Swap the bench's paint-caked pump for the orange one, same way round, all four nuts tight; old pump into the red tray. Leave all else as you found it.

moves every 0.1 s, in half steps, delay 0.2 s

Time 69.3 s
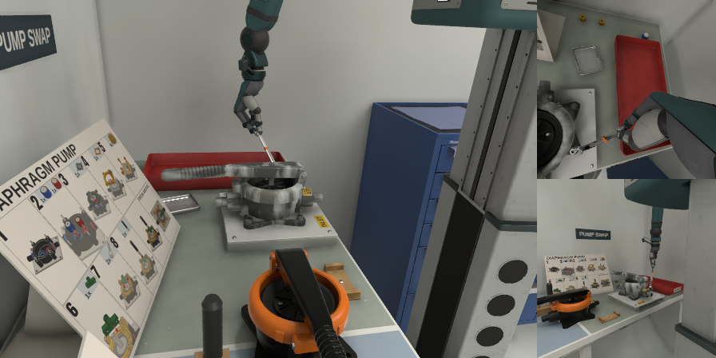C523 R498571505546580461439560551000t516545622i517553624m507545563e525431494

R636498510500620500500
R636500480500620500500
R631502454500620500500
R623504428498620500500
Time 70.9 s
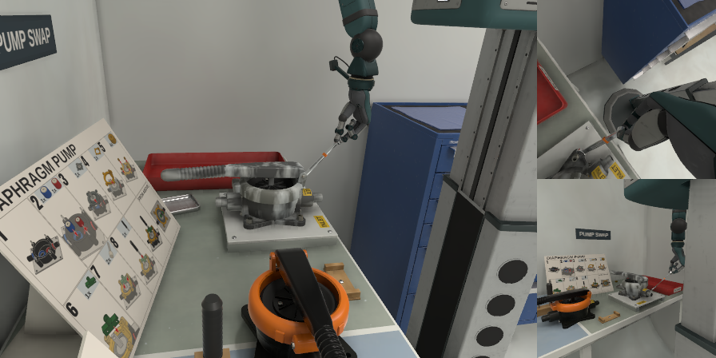C523 R550571490444580477574560530000t516545622i517553624m507545563e539428510

R484516504504484502500
R467502551504440494500
R445494585504402490500
R424494595502384488500
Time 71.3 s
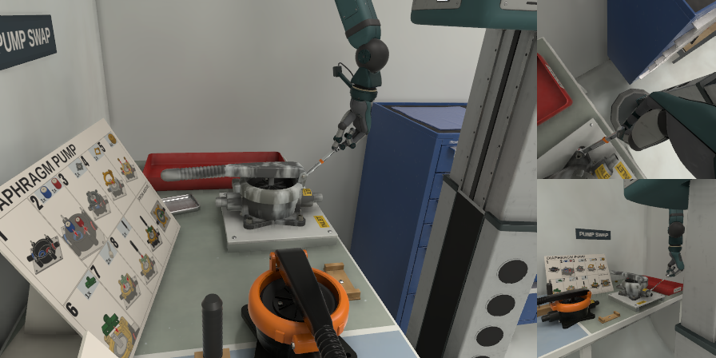C523 R548575487440577481569563536000t516545622i517553624m507545563e535436508

R405496582502378490500
R391496562502376492500
R379500540500376492500
R368502516500376494500
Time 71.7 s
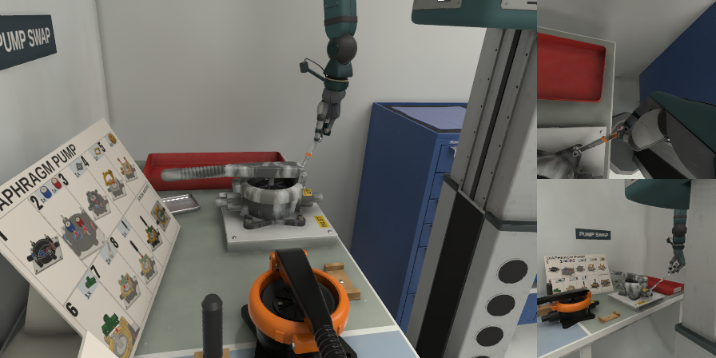C523 R535574504473581448528558576000t516545622i517553624m507545563e541426511

R366502486500374496500
R369504456500376494500
R391506442498392494500
R443504461498440496500
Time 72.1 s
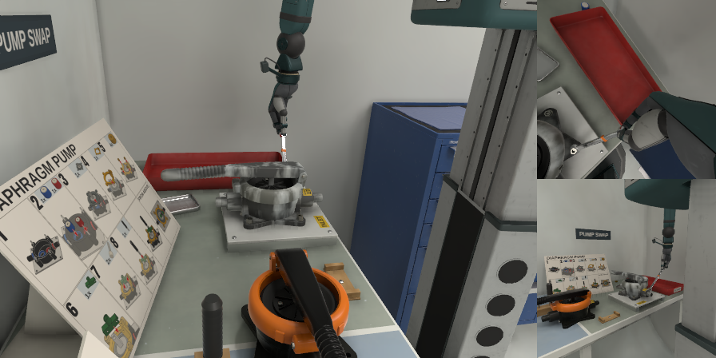C523 R511573509527582449461558571000t516545622i517553624m507545563e531429501

R486496490
R496486508500502500500
R500480522500518500500
R537482547500560500500
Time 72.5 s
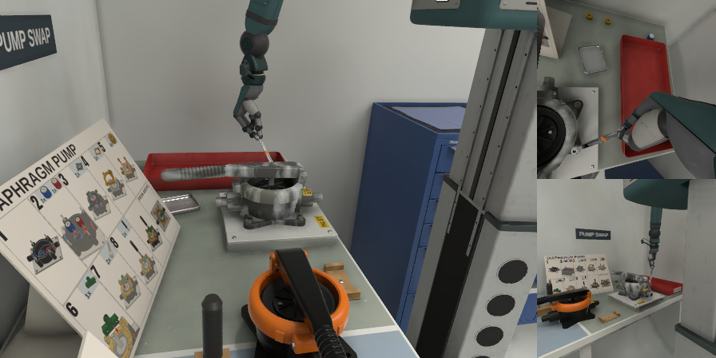C523 R497573502550580467434560544000t516545622i517553624m507545563e524433492

R583490561500598500500
R617498554498616500500
R633500530498620500500
R634500500500620500500
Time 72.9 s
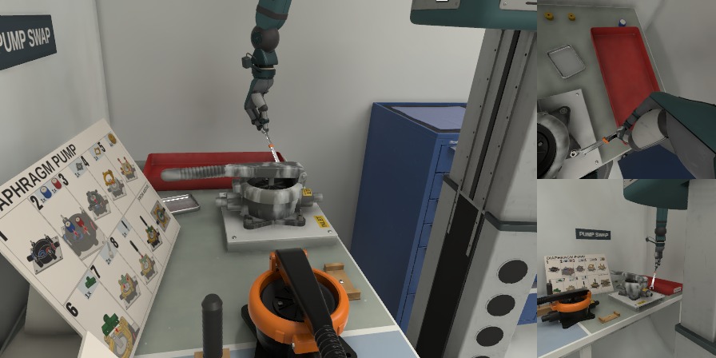C523 R504570510534580451455560566000t516545622i517553624m507545563e530429499

R635500470500622500500
R629500442500622500500
R619502420498620500500
R600502396498620500500
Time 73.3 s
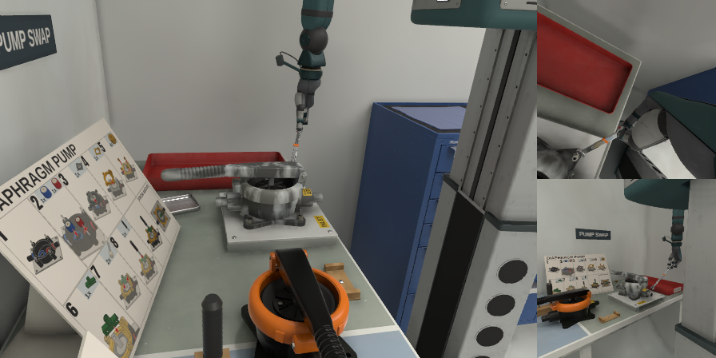C523 R529570511484580442521560577000t516545622i517553624m507545563e542423510

R572502393498606500500
R537500431498562500500
R512500476498522500500
hold
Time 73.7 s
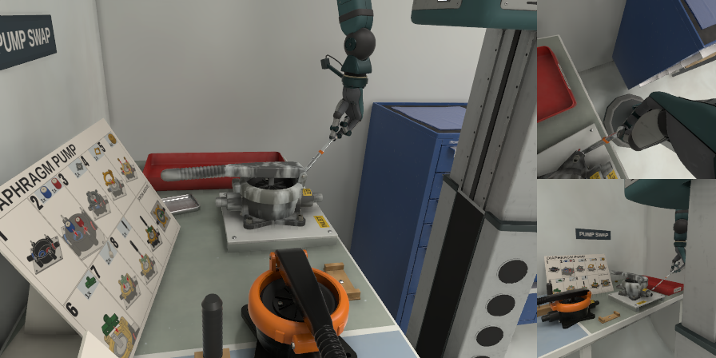C523 R548570493446580473571560536000t516545622i517553624m507545563e542426512

hold
R498498498500500500500
hold
R498510488506500506500
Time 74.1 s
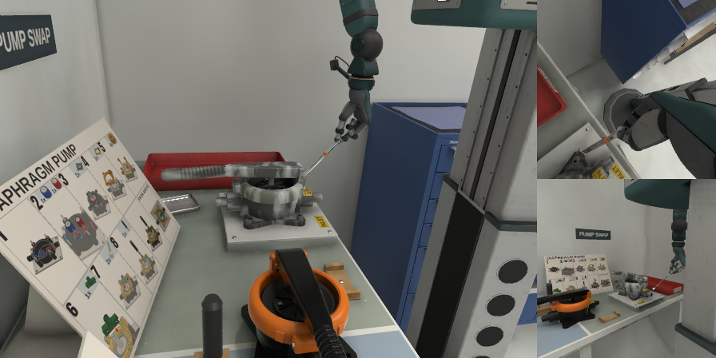C523 R550570491444580478574560529000t516545622i517553624m507545563e540427511

R498522478512500514500
R494526472512502514500
R490522482506500508500
R480510514504476500500
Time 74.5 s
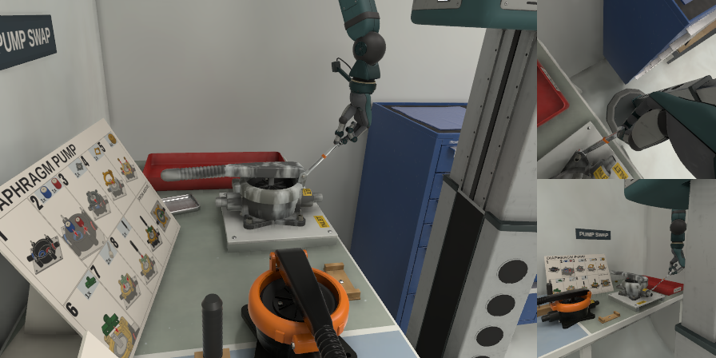C523 R550572489442579480573561531000t516545622i517553624m507545563e537432509

R469498555504444496500
R455492577506422494500t504525487
R439492575506414492500
R429490563506414494500
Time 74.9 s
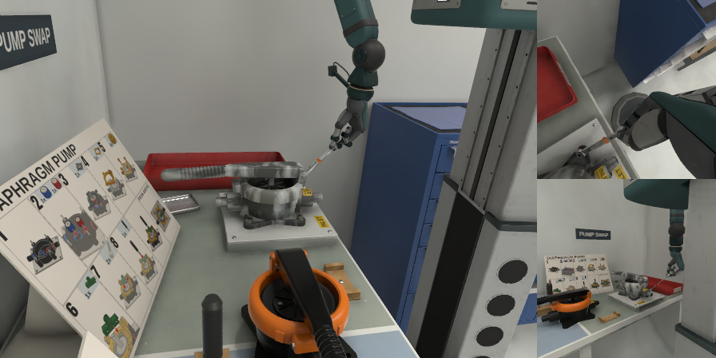C523 R546575491443578475564562546000t516545622i517553624m507545563e537434510

R423492551506416494500
R431494537504428496500
R446494523504446498500
R464494513502466498500
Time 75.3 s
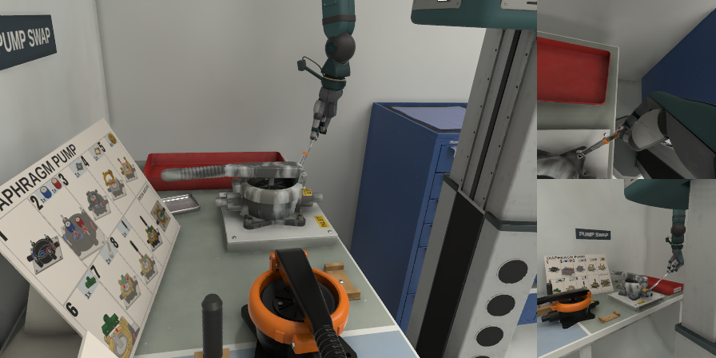C523 R533573503470582451528557577000t516545622i517553624m507545563e540426510

R480494504502482500500
R488492502502488500500t504524488
R486492504502488500500t503517492i504480491m500500499
R484492508500486500500t502510496i502487495
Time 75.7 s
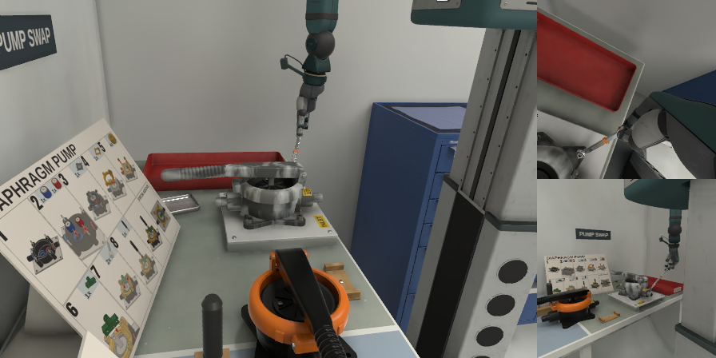C523 R525572506487583446506555583000t516545622i517553624m507545563e538425507

R484490510500486500500t502508497i502489496
R486488512500488500500t502510496i502490496
R488488516500492500500
R492492518
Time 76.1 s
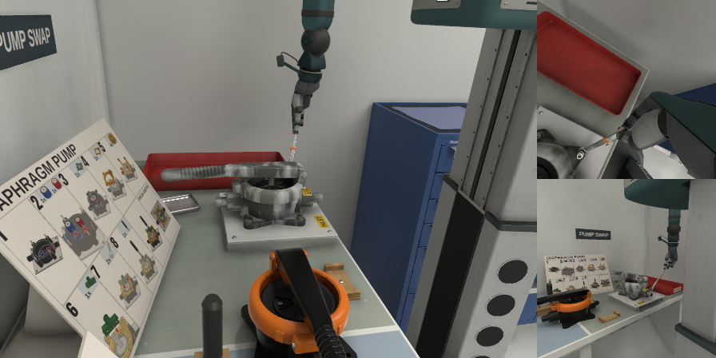C523 R523570507491583446499555584000t516543623i517552624m507545562e538423506

R496496514t502514494i502488495
R500500506t503518492i503485493
R500500502500500500500t503521490i503482491m499500501
Rt503523489i501479489
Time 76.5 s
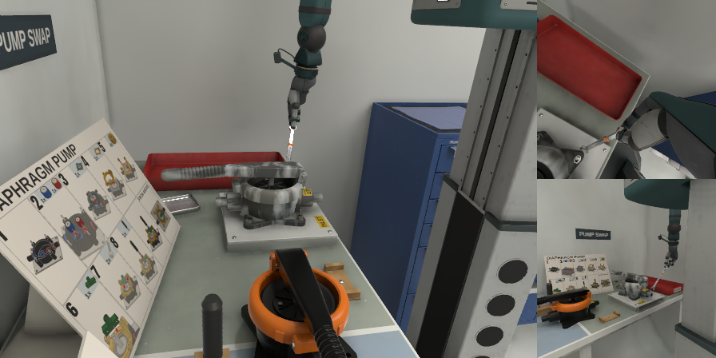C523 R521569511494584446495554584000t516542623i517552624m507545562e539422506

Rt504525487i497477487
Rt507527486i502474485
Rt508526486
R500494504
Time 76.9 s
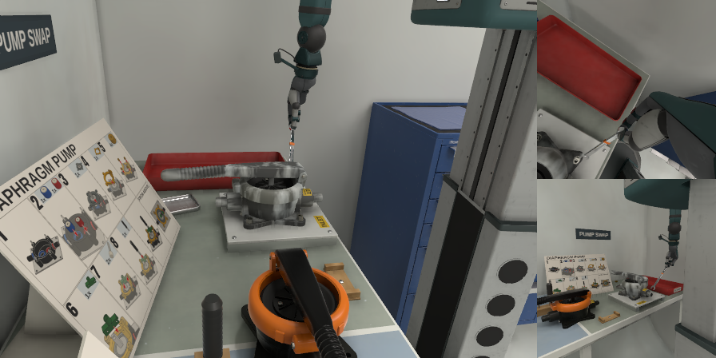C523 R521569511494584446495554584000t514544622i518552624m506545563e539422506

R500482518
R487474532498500498500
R447484539494498494500
R415498534490500492500
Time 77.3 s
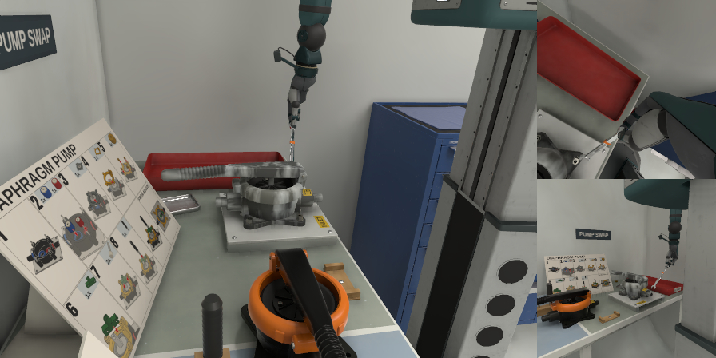C523 R521567513494584446495554584000t514544622i518552624m506545563e540421507

R406506514490510490500
R424508489492526492500
R457504461496546496500
R489506440498558500500
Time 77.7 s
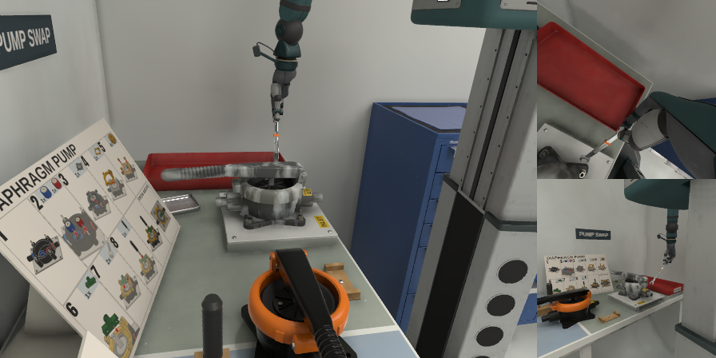C523 R507566519498581441500559581000t514544622i518552624m506545563e536424505

R509516436500554500500t509526486i505474486
R517524446500538500500
R517524466500520500500
R514516486
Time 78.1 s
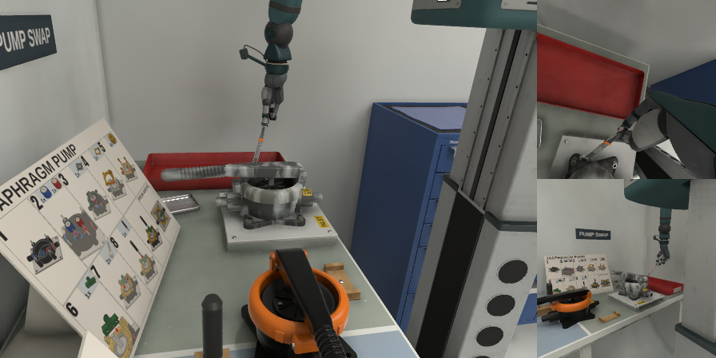C523 R502568508478580444529560574000t515545622i517552624m506545563e531425499

R508508496i505475486
hold
hold
hold
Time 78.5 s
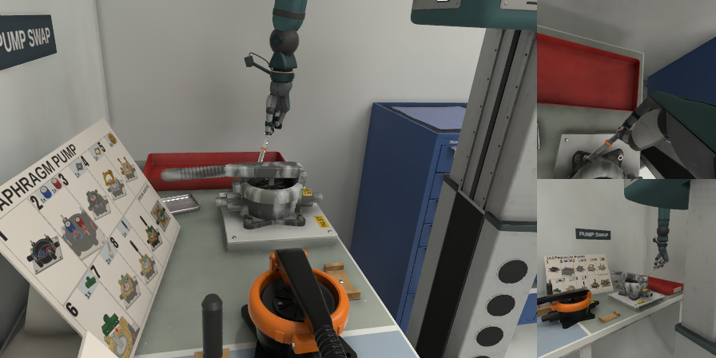C523 R504571504473580446536560572000t516544622i517552624m506545563e529426497

hold
hold
R502500502
hold
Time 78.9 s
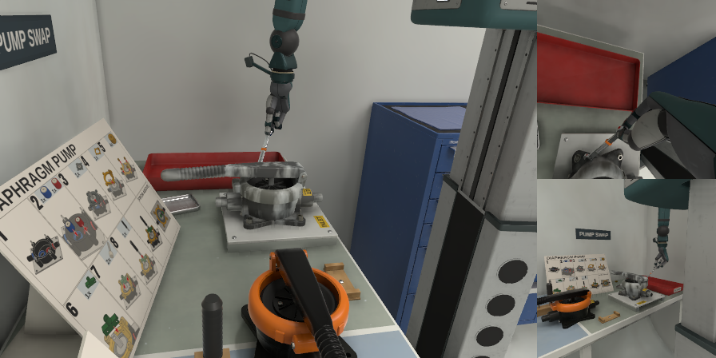C523 R504571504474580446535560572000t517544622i517552624m506545563e529427497

hold
hold
R492500506500510500500
R484500506502518502500
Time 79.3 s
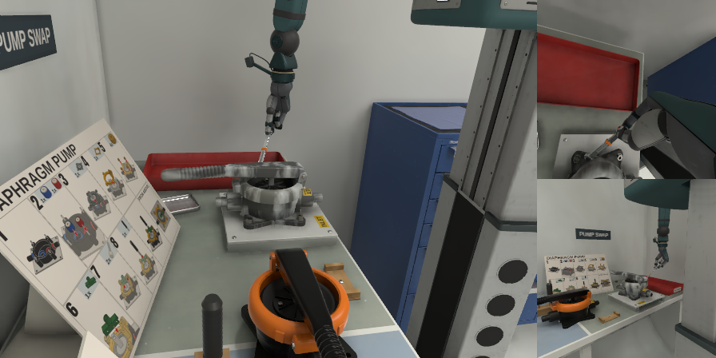C523 R505572504474580446535560572000t518544622i517552624m506545563e529427498

R492506490506514510500
R505510470510506516500
R507512470508500514500t504526486
R494510482504490506500
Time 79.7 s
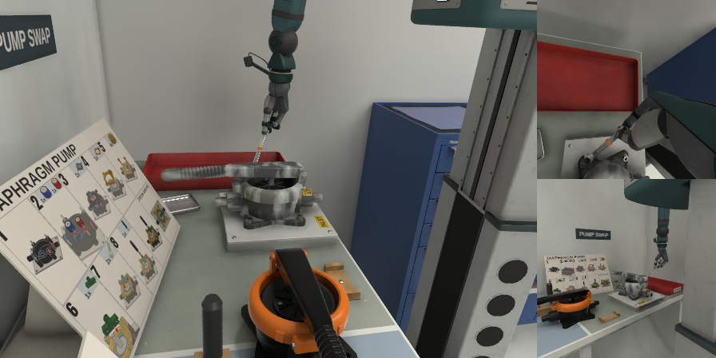C523 R502572504467580450539560570000t518544622i517552624m506545563e529427497

R452504507504450498500
R412494516508406496500
R388492506510382494500
R386492486510378494500
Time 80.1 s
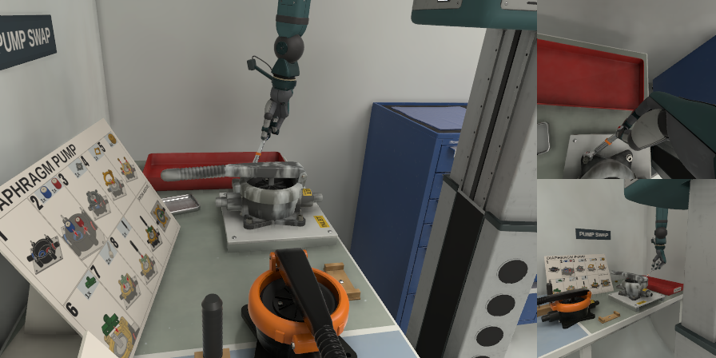C523 R500574501469580449526559577000t518544622i517552624m506545563e527429495

R387494464510376494500
R395496444508378494500
R403510438502394486500
R413526440494412478500
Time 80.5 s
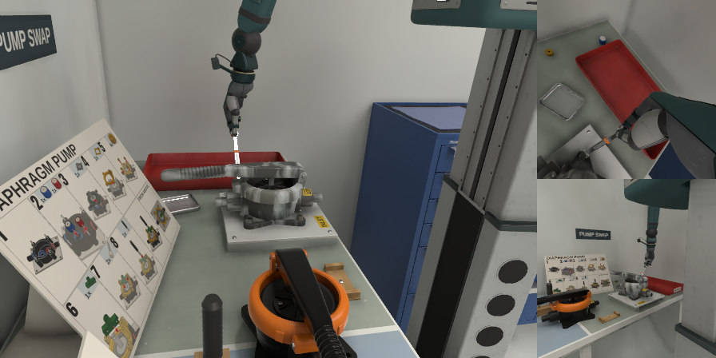C523 R479572500519584450459553574000t519544622i517552624m506545563e521435488

R427534433492418474500
R442532407492406478500
R462520391492398486500
R487510426494434494500t502526486
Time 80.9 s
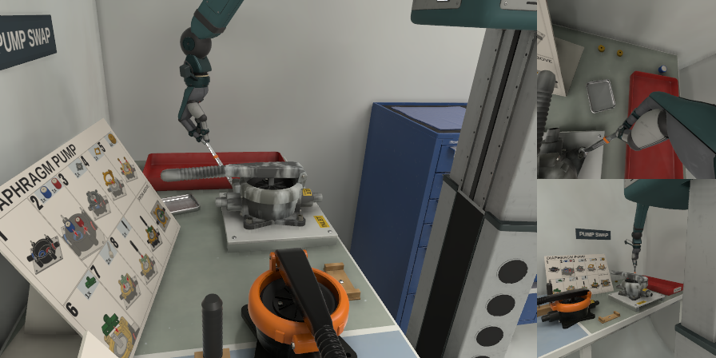C523 R463574490553580471430561538000t519544622i517552624m506546563e514454477

R500504474498478498500
R496492502
R490482510500510502500
R497472546504548510500
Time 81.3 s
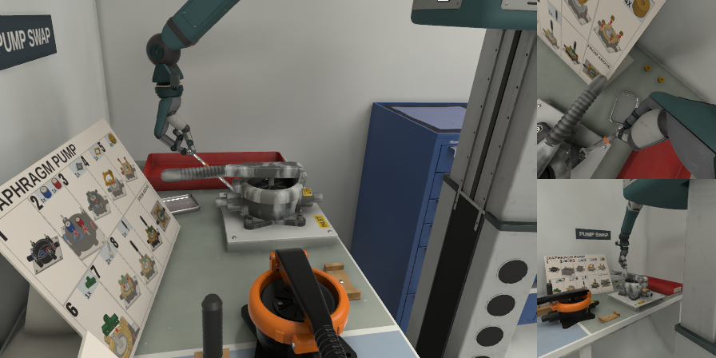C523 R456577475567574502426567495000t519544622i517552624m506546563e513467466

R526468586508590518500
R550476617506616514500
R570490617502620506500
R584500605500620500500
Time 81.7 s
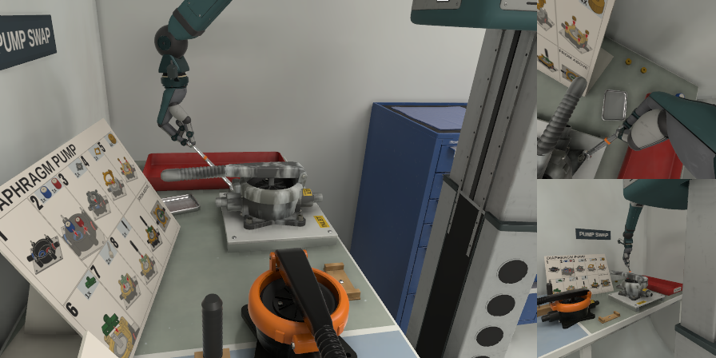C523 R456572483560578483425562521000t519544622i517552624m506546563e513456472

R603500584500620500500
R621500564500620500500t501526486
R637500538500620500500
R646504511498620500500
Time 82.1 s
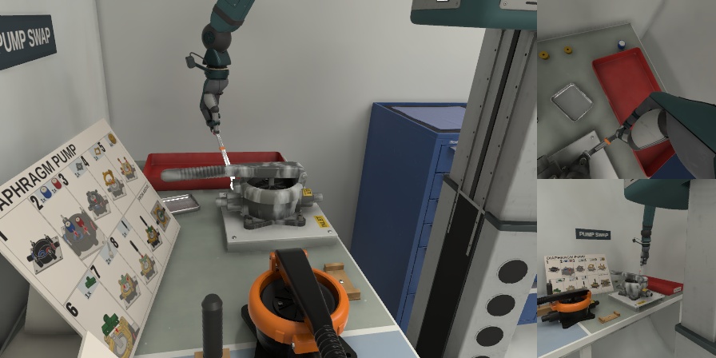C523 R469571502530580448459560569000t519544622i517552624m506546563e520441489

R638504484498612500500
R586502478498572498500
R532500487498528498500
hold
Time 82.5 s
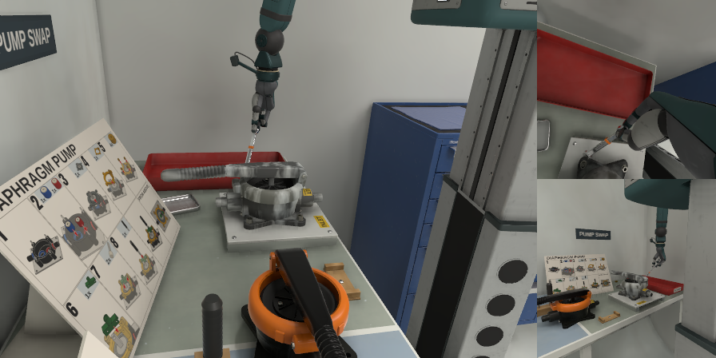C523 R498572507475580446532560573000t518544622i517552624m506546563e528428497

hold
hold
hold
R500500498500500500500t500526486
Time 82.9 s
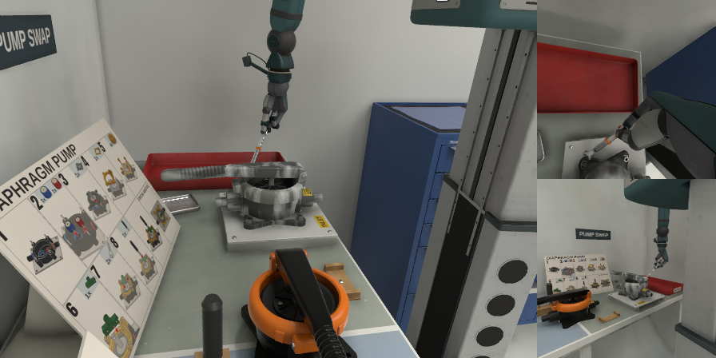C523 R502572506468580449541560568000t518544622i517552624m506546563e529427497

R500500500
hold
hold
hold
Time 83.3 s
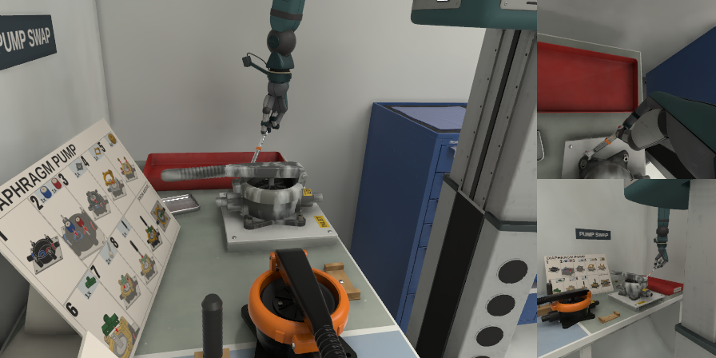C523 R502572506469580449541560568000t518544622i517552624m506546563e529427497

R508502478506496510500
R509504460512490516500
R509508462508492514500
R496510480504488506500
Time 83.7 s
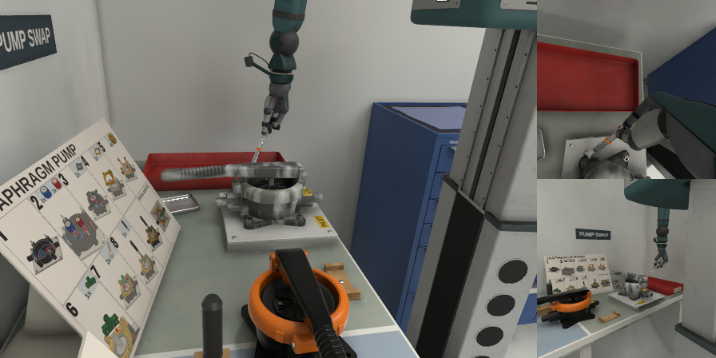C523 R503572503467580450538560571000t518544622i517552624m506546563e529427497

R454506507504450498500
R412496518508406496500
R390492508510382494500t499525486i505474485
R390494488510378494500
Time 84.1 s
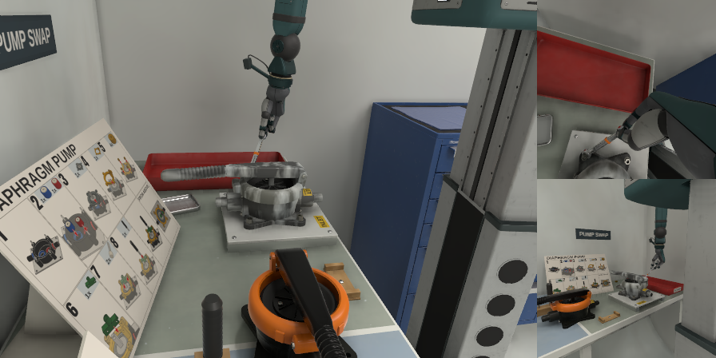C523 R498573501477581446516558580000t518544622i517552624m506546563e526428494

R389494466510378494500
R397498448508380494500
R401510442500392486500
R407524438494406476500
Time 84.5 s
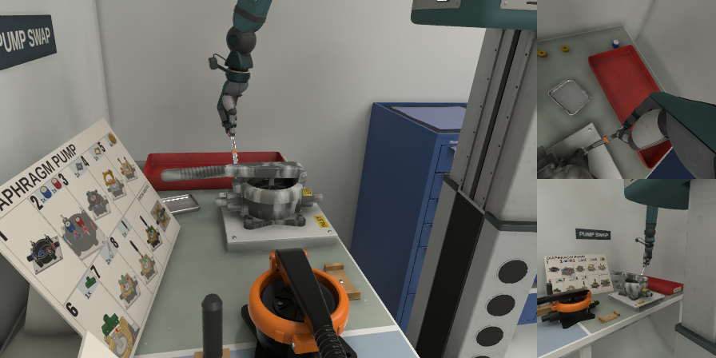C523 R477572498527585454449553568000t517545622i517552624m506546563e521434488

R419530425492410474500
R438526401492398480500
R466516397492402488500
R489508436494442494500
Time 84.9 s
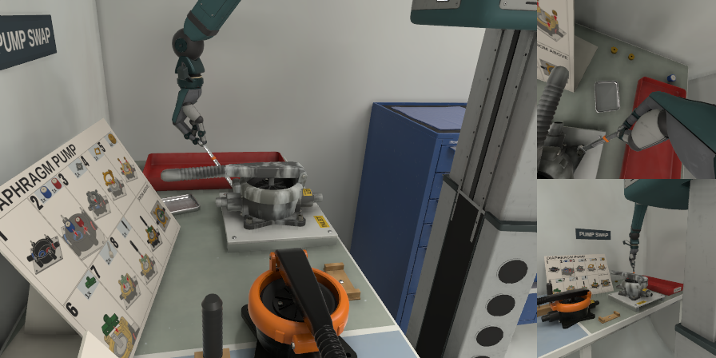C523 R459575486562577484426564519000t517545622i517552624m506546563e514455476

R498500482498484498500
R492488504
R488478518500518502500
R503470554506558510500
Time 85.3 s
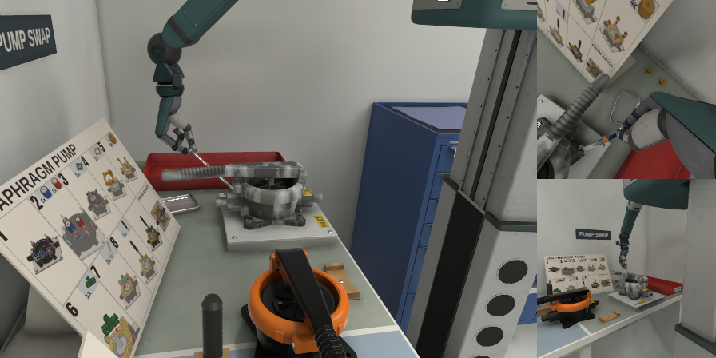C523 R456576475567574504426567491000t517545622i517552624m506546563e512466466

R534468591508598518500
R556476613506616514500
R572492613502620504500
R588500596500620500500
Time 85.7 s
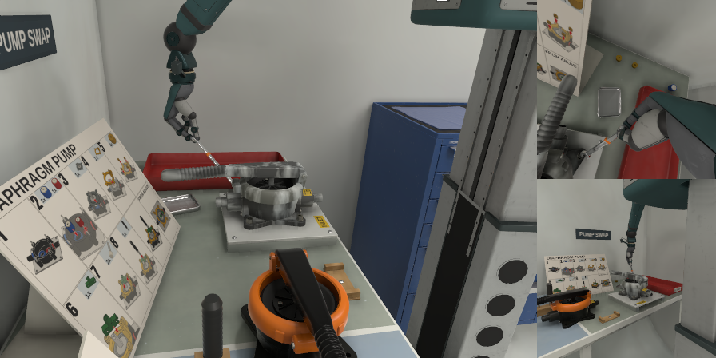C523 R459571487556580477426561530000t516545622i517553624m506546563e513454473

R605502578500620500500
R625500556500620500500
R639502534498620500500
R642502504498620500500
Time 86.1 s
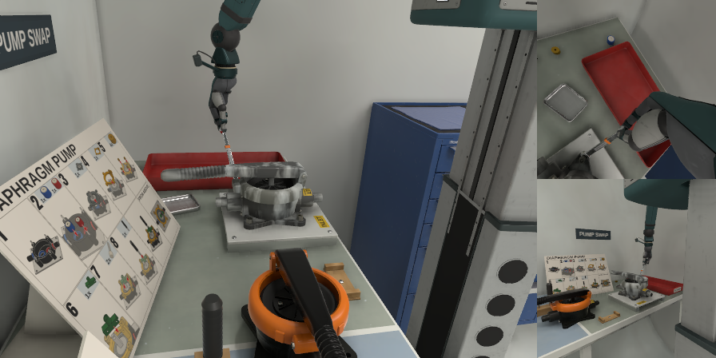C523 R476571505518580443475560576000t516545622i517553624m506546563e520440489

R624502480498606498500
R572502479498562498500
R522502492
R500500498500502498500t501523488i505472484
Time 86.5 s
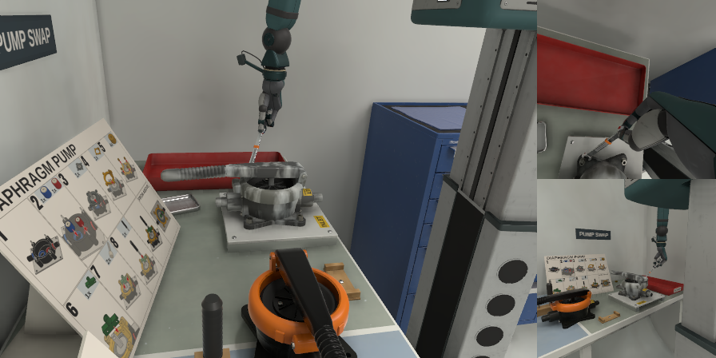C523 R501571505472580447536560571000t516545621i517553624m506546563e528427497

R500500498
hold
R504502494502500502500
R508510482506500510500
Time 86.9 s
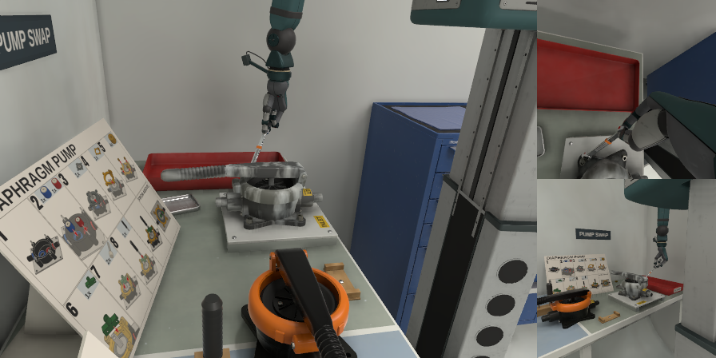C523 R502571505471580447539560570000t516545621i517553624m506546563e529426497

R512516472510500516500
R510516472508500512500
R490512486504486504500
R446504511504442498500
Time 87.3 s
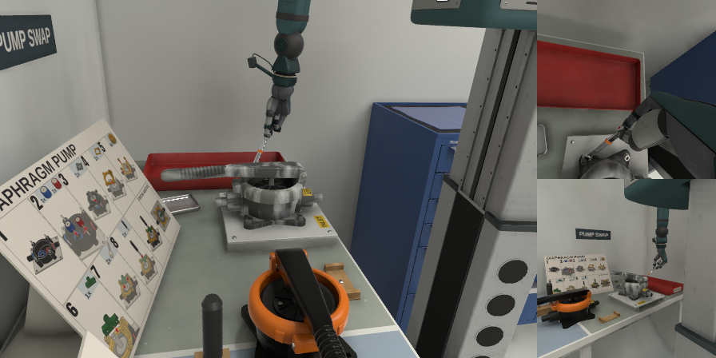C523 R503573501465580451534559573000t516545621i517553624m506546563e528427496

R406494518508400496500
R386490506510380494500
R386490484510376494500
R387492460510376494500
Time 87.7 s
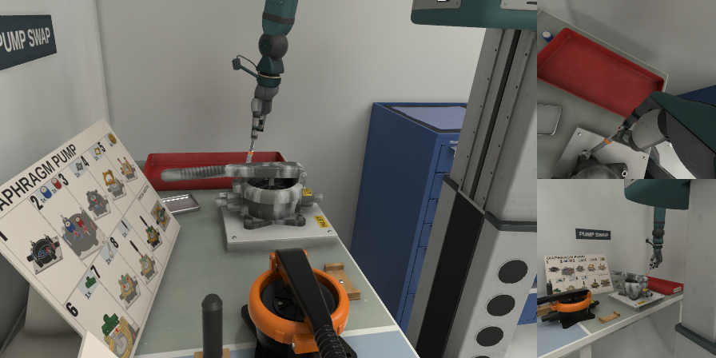C523 R494574502485582445506557582000t515546621i517553624m506546563e525430494

R395498444506380492500
R403512438500394484500
R411526438494410476500
R423530421492408474500
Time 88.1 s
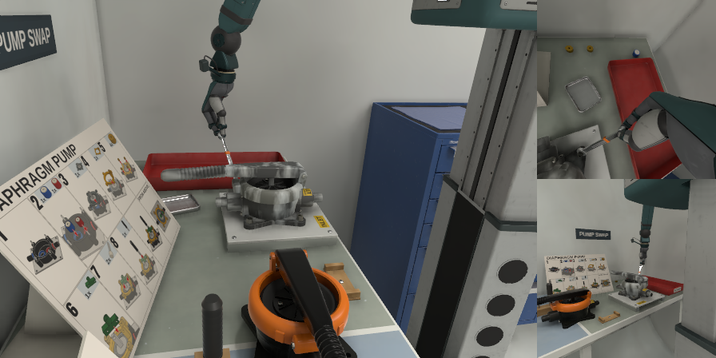C523 R471572495539584462436554555000t515545621i517553624m506546563e518438484

R442526393492394480500
R470514401492408490500t503523489i505472484
R493504448
R496496492498490498500
